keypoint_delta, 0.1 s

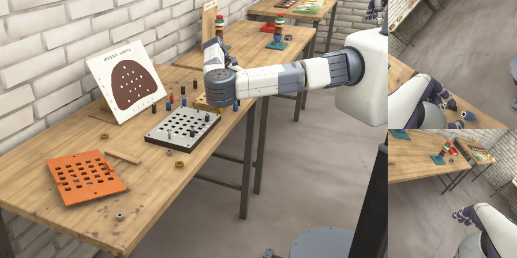R 772 398 1666, 0 100 0, 2 0 100, 96, tips 15 -12 123, 21 106 124, 4 106 125, -13 107 122, -28 104 102. L 173 634 1439, 0 100 -1, -84 -1 -54, 14, tips 15 -27 124, 15 -67 126, 6 -44 74, -10 -40 66, -21 -39 60. Base. Camera 726, 0 49 87, 100 0 0

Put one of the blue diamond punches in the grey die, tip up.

R500500499 L504519503495500500504499503t500500500i499499500m500500499r500500499l500499500 B500500500
